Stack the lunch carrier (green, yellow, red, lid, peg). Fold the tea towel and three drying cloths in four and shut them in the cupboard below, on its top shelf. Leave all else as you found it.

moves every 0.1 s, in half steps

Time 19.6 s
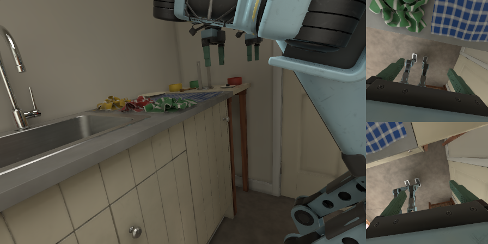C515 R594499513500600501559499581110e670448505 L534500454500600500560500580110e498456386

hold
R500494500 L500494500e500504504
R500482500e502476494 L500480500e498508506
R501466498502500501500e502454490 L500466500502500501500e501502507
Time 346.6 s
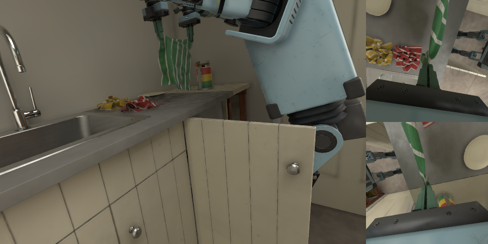C515 R515463531497600495418500557003e584434563 L479465480506600507582499442002e475436403

R504500506 L494500493
hold
hold
hold
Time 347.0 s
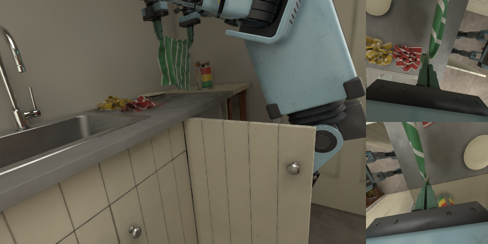C515 R516463532497600495418500557003e584434563 L479465479507600507582499442002e475436402

hold
hold
hold
hold
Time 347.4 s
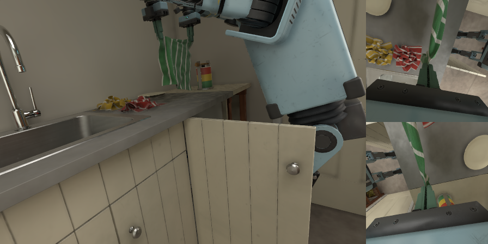C515 R516463532497600495418500557003e584434563 L479465479507600507582499442002e475436402

hold
hold
hold
hold
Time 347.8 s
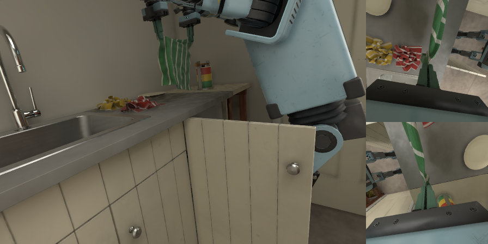C515 R516463532497600495418500557003e584434563 L479465479507600507582499442002e475436402

hold
hold
hold
hold
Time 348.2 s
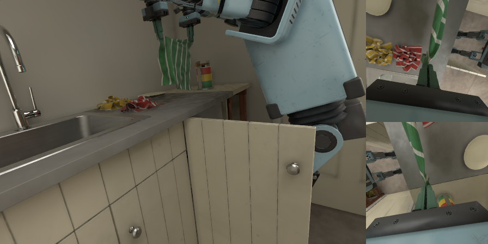C515 R516463532497600495418500557003e584434563 L479465479507600507582499442002e475436402

hold
hold
hold
hold
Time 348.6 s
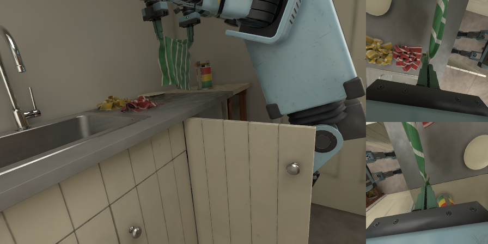C515 R516463532497600495418500557003e584434563 L479465479507600507582499442002e475436402

hold
hold
hold
R501502509 L494502499
R496504516503500497500 L491504507
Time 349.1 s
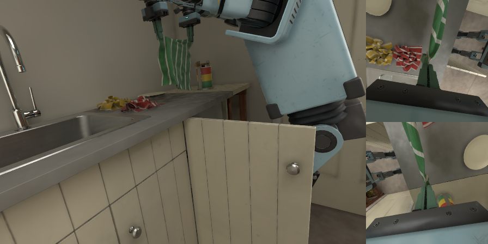C515 R515463532497600495418500557003e584434563 L479465480507600507582499442002e475436402

R487510529 L483510523
R480516542503500497500 L477514538
R474520552505500498500 L472518549
R470520555505500498500 L470520555499498502500
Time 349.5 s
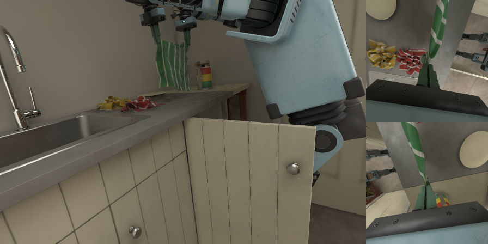C515 R511466539498600496417501556003e582436563 L475468487507600507582499442002e476437410

R469520557505500498500e484502491 L469522557
R469520557505500498500 L469522557
R472522551 L473522554
R476528546503500497500 L476526546
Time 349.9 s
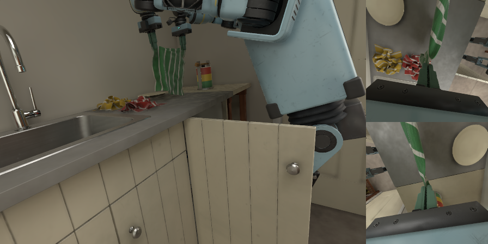C515 R505471550500600498417501556003e578438561 L469472499506600507582499443002e480439423

R483530534 L484530532
R493532521 L491536520
R502536510 L501538509
R508538501502500501500 L506540501e491516492
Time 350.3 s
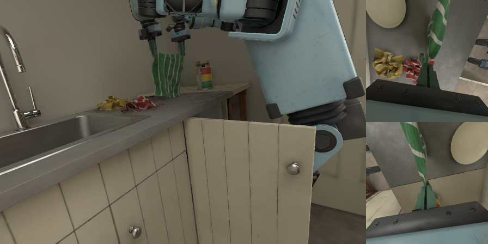C515 R503479555500600499417501556003e577441561 L467481504506600507582499443002e481443427

R513540495 L512540492e486514481
R520538489 L519538486e484514476
R524536484 L523536482
R528536481 L526538481
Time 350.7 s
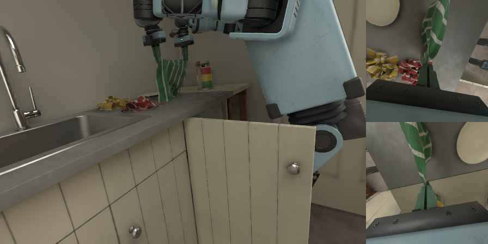C515 R507487553500600500417500556003e581445565 L472489502506600507582499443002e478446423

R528538479 L526538481
R528536481e522510514 L525536478
R528536481e519510512 L525536478
R528536479e521512513 L526536479
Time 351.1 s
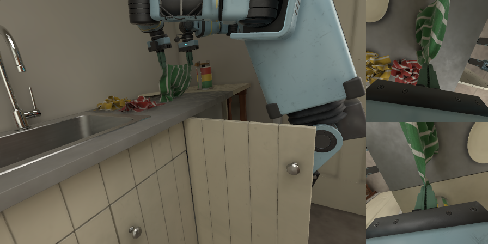C515 R513495548500600500417500556003e586448569 L477496497506600507582499443002e475450417

R528538479 L526538479
R528534481 L526536479
R528536481 L525536478
R528536479 L526538479
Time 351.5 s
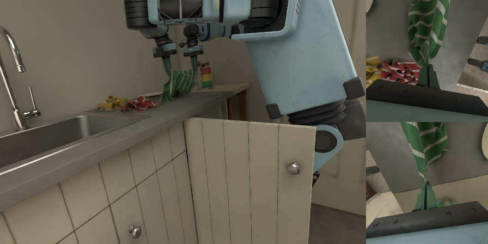C515 R519503544500600500417500556003e590452571 L483504493506600507582499443002e473454413

R529534478 L527536477e494508482
R532532477 L531532474
R534530476 L533530473
R536530476 L533532473
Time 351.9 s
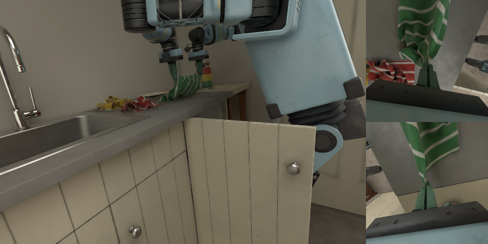C515 R525510539500600500417500556003e594455573 L490511488506600507582499443002e471456408

R534530476 L533530475
R534530476 L533530475
R534530476 L533532473
R534528476e514506504 L531530472
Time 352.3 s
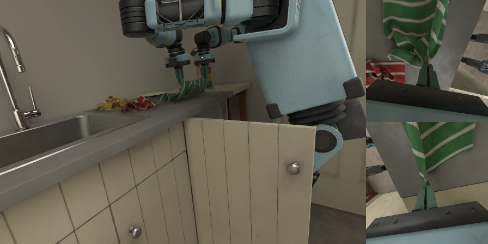C515 R532515534500600500417500556003e597458575 L496517483506600507582499443002e471460405

R532528477e510504502 L531528474
R528524479 L526524479
R521518487 L518520484
R511508494 L510510491
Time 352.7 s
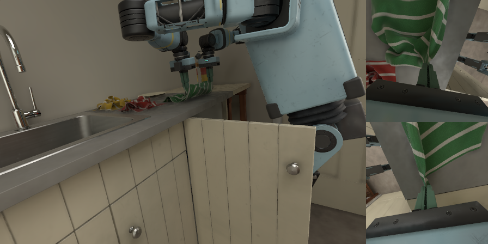C515 R537520530500600500418500557003e599460575 L502522479506600507582499443002e470462403

R505504498
hold
hold
R496496498498500499500 L502502496499500502500
R490492493 L504504495502500505500
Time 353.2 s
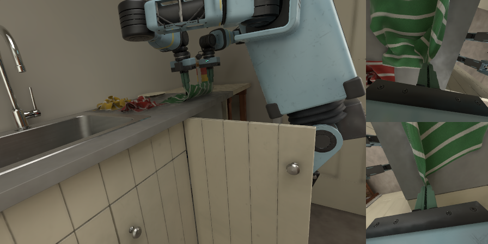C515 R538521530500600500418500557003e599460575 L503522478506600507582499443002e470462403

R477484483497500501500 L510508491506500511500
R465476476496500505500 L516512487510500517500
R456470470493500506500 L522514483513498521500
R451468466491500505500 L527514483512498523500
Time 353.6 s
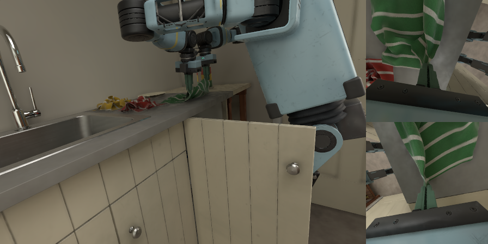C515 R531516525498600496417500556003e593458573 L506525476494599514581513444002e470462402

R449470467491500505500 L526514485512500523500e502496512
R449476467493500506500 L521512487512500518500e502496512
R447486466493500506500e457492479 L517510490508500512500
R444498468496500505500 L514508493504500506500
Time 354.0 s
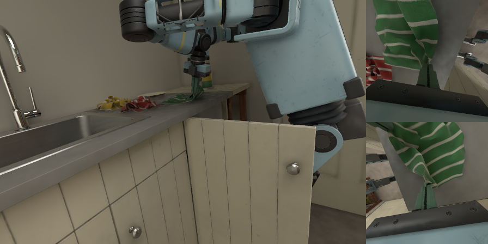C515 R519511517494599490417501556003e584457569 L511527473481596522579528445002e470462404

R443506469496500505500 L509508495
R445512470494500504500 L506508496
R443512469494500504500 L508506497
R443510469496500505500 L508506497499500502500
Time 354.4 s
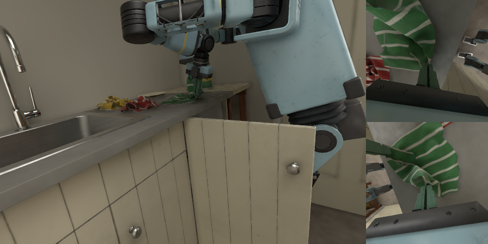C515 R507513511492599487417501556003e574459563 L513529472480595522579529446002e470463405

R443512469496500505500 L506506496
R443512469496502505500e460506467 L506506496
R443512469496502505500e460506466 L508506497
R443510469494500504500e461510464 L508506497
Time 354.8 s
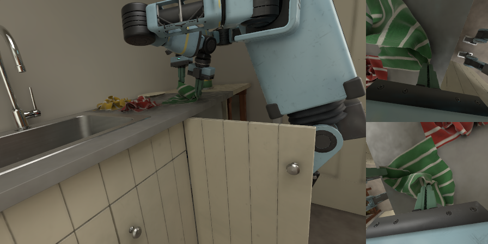C515 R495515504489598484418500557003e565461556 L514530471479595522578530446002e471464406

R449514472494500504500 L506506496
R455516474496500505500 L505506498
R467520480 L503504497
R480524485499500502500 L503502499
